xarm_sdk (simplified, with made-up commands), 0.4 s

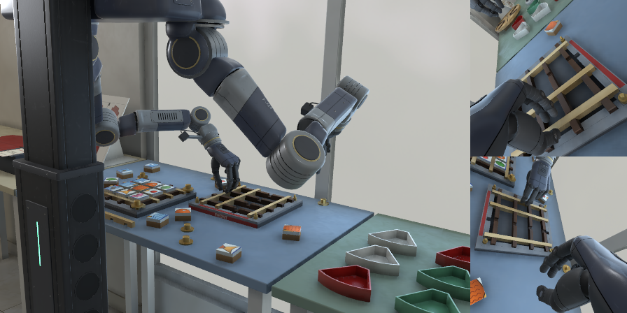R 442 -311 173, 0 0 -100, 50 87 0, 18, tips 15 30 124, 24 64 126, 7 64 125, -10 40 66, -22 39 60. L 470 9 47, 2 -4 -100, 4 100 -4, 16, tips 15 -31 124, 24 -62 125, 6 -62 125, -10 -43 56, -22 -42 51. Base. Camera -691 -883 491, 78 58 -23, 60 -80 2
right.set_servo_cartesian([442.4, -310.9, 173.1, -179.8, -0.1, 150.2])
right.set_gripper_position(163)
right.move_thumb(14.9, 30.3, 124.1)
right.move_index(23.8, 63.6, 125.7)
right.move_middle(6.6, 63.9, 125.5)
right.move_ring(-10.3, 39.9, 66.2)
right.move_little(-21.7, 38.7, 59.7)
left.set_servo_cartesian([469.9, 8.9, 46.6, -177.6, 1.2, 178.0])
left.set_gripper_position(139)
left.move_thumb(14.8, -31.3, 124.3)
left.move_index(23.9, -62.2, 125.5)
left.move_middle(6.2, -61.8, 125.5)
left.move_ring(-9.9, -43.1, 55.5)
left.move_little(-21.9, -41.9, 50.8)
base.move(0.0, 0.0, 0.0)

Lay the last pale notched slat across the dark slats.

right.set_servo_cartesian([442.5, -311.0, 173.1, -179.8, -0.1, 150.2])
right.set_gripper_position(164)
right.move_thumb(15.0, 30.8, 124.5)
right.move_index(23.8, 63.7, 125.7)
right.move_middle(6.7, 64.1, 125.5)
right.move_ring(-10.3, 39.9, 66.0)
right.move_little(-21.5, 38.6, 59.8)
left.set_servo_cartesian([422.6, 31.3, 77.5, -179.1, 0.8, 165.6])
left.set_gripper_position(157)
left.move_thumb(15.0, -30.8, 124.3)
left.move_index(23.9, -63.5, 125.5)
left.move_middle(6.3, -63.2, 125.4)
left.move_ring(-9.8, -41.2, 62.3)
left.move_little(-21.4, -39.7, 56.8)
base.move(-0.1, 0.1, 0.0)
